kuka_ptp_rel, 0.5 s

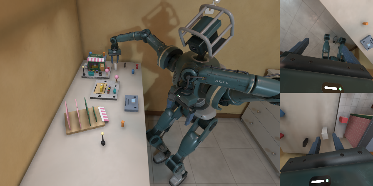R joints 26 103 -62 54 121 -69 -128, 202 -770 866, 0 -1 -100, 98 -21 0, 40. L joints -26 135 51 113 132 -87 52, 359 211 1110, 0 0 -100, 0 -100 0, 110. Torso joints 342. Base. Camera 822 569 1624, -46 -65 -60, -85 53 7

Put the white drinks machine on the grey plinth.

R: PTP_REL {A1 0.03, A2 -2.04, A3 -2.98, A4 -0.84, A5 1.45, A6 2.31, A7 -1.33}
